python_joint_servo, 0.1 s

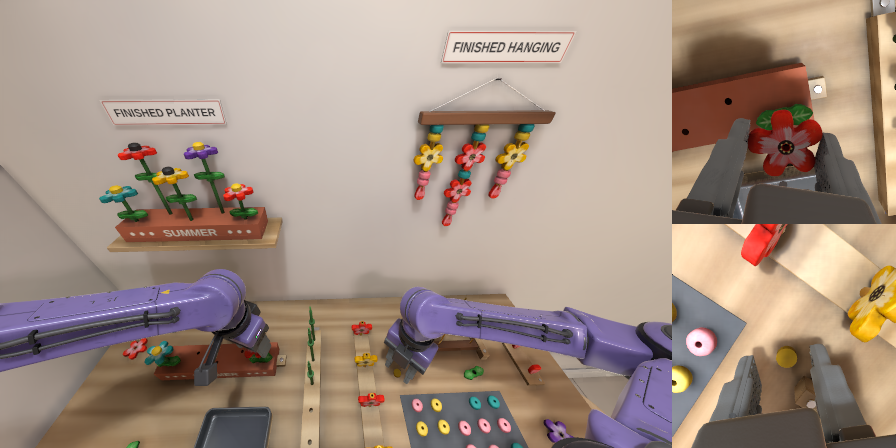R joints 64 78 100 140 -69 -97 -33, 314 -216 45, -8 11 -99, 83 56 0, 39. L joints 119 43 62 126 -59 -79 67, 406 107 124, 10 -7 -99, -54 -84 0, 50. Torso joints 712. Base. Camera 135 -20 642, 78 -18 -60, -22 -97 0
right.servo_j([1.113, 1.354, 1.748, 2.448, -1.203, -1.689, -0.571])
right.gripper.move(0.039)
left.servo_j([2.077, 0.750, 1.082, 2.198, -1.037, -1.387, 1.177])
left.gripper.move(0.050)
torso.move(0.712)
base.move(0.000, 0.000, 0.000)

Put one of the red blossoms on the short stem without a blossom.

left.servo_j([2.059, 0.745, 1.068, 2.201, -1.072, -1.365, 1.181])
left.gripper.move(0.041)
